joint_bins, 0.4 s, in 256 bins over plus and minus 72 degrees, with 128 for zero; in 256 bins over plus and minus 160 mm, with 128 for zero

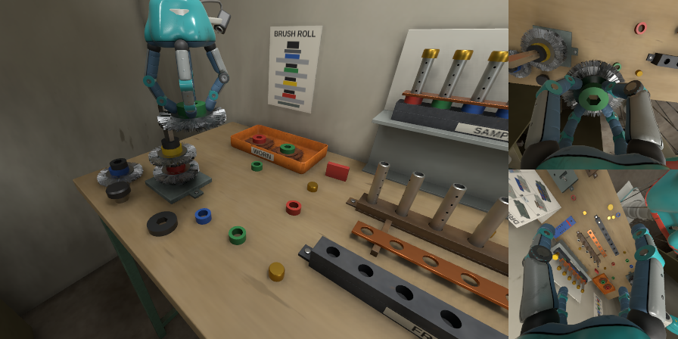R joints 131 73 -83 91 132 -115 -36, 354 -270 559, 0 0 -100, 0 100 0, 126, tips 0 -73 123, 72 0 123, 0 72 123, -72 0 123. L joints 97 73 -98 117 -78 71 10, 403 279 213, -2 -1 -100, 66 -75 0, 36, tips 0 25 122, 30 0 123, 0 -24 121, -25 0 122. Torso joints 536. Base. Head 28 31. Camera 155 42 303, 75 40 -52, 47 -88 0

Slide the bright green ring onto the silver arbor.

128 128 128 129 128 128 128 255 128 128 128 128 128 128 128 128 128 128 128 128 130 141 127 107 136 137 122 43 128 128 128 128 128 128 128 128 128 128 128 128 129 128 128 128 128 128
